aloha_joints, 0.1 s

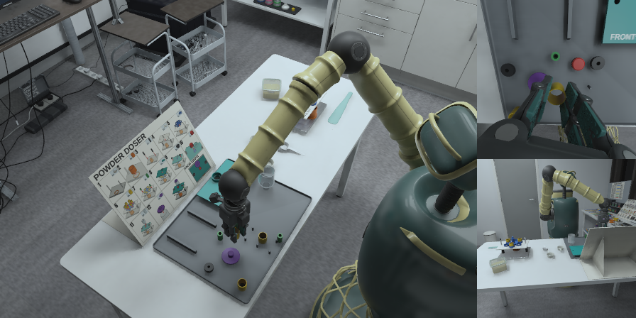R joints 137 -3 61 103 -42 -58 94, 543 250 97, 0 1 -100, -27 -96 -1, 25. Torso joints 385. Base. Camera 160 798 1185, 37 -55 -75, -84 -55 -1
[2.399, -0.049, 1.062, 1.795, -0.733, -1.020, 1.641, 0.23, 0.385, 0.000, 0.000, 0.000]

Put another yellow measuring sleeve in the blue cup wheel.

[2.419, 0.042, 1.036, 1.858, -0.755, -1.033, 1.626, 0.14, 0.386, 0.000, 0.000, 0.000]
